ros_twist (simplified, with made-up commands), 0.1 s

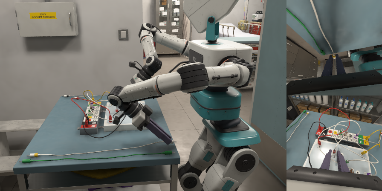R 508 -5 78, 64 3 -77, 5 -100 0, 23. L 337 287 39, -71 10 -69, -14 -99 -1, 13. Base. Camera 530 1158 523, -11 -94 -32, -99 12 -2

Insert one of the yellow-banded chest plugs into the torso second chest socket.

right_twist: {linear: {x: -0.068, y: -0.015, z: 0.236}, angular: {x: 0.27, y: -0.18, z: 0.00}}
right_gripper: {position: 0.023}
left_twist: {linear: {x: 0.001, y: -0.055, z: 0.198}, angular: {x: 0.20, y: -1.02, z: -0.86}}
left_gripper: {position: 0.000}
cmd_vel: {linear: {x: 0.000, y: 0.000}, angular: {z: 0.00}}
